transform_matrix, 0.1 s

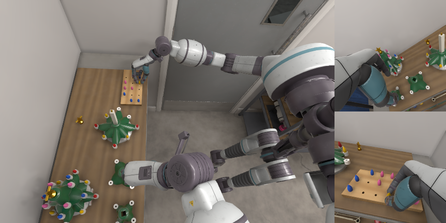R 605 -513 53, 9 41 -91, 98 -21 0, 0, tips 21 43 153, 25 71 155, 9 54 88. L 621 83 335, 0 0 -100, -100 9 0, 35, tips 22 -20 153, 22 -96 154, 8 -55 93. Base. Camera 614 178 995, -14 -44 -88, -99 12 10
right matrix: 0.194 0.977 0.088 0.605 0.888 -0.213 0.408 -0.513 0.417 -0.001 -0.909 0.053; gripper: 0.000; thumb: 0.021 0.043 0.153; index: 0.025 0.071 0.155; middle: 0.009 0.054 0.088
left matrix: -0.086 -0.996 0.003 0.621 -0.996 0.086 0.004 0.083 -0.004 -0.003 -1.000 0.335; gripper: 0.035; thumb: 0.022 -0.020 0.153; index: 0.022 -0.096 0.154; middle: 0.008 -0.055 0.093
base: 0.000 0.000 0.000

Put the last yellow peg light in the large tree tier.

right matrix: 0.194 0.977 0.089 0.605 0.888 -0.213 0.408 -0.513 0.417 0.000 -0.909 0.066; thumb: 0.022 0.054 0.150; index: 0.026 0.061 0.152; middle: 0.009 0.054 0.084
left thumb: 0.021 -0.019 0.153
